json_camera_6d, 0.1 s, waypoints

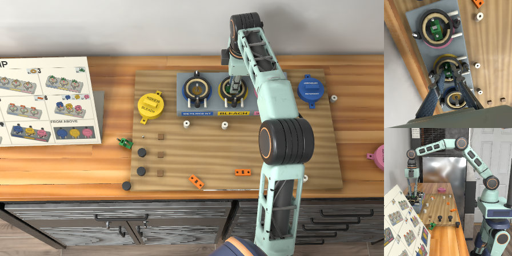R 131 -137 1310, -1 41 91, 1 91 -41, 21. Base. Camera 1239, 1 -42 -91
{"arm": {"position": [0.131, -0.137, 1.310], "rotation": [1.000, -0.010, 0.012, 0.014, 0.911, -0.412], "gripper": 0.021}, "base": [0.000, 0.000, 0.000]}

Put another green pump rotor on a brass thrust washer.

{"arm": {"position": [0.131, -0.137, 1.310], "rotation": [1.000, -0.014, 0.015, 0.019, 0.911, -0.413], "gripper": 0.031}, "base": [0.000, 0.000, 0.000]}
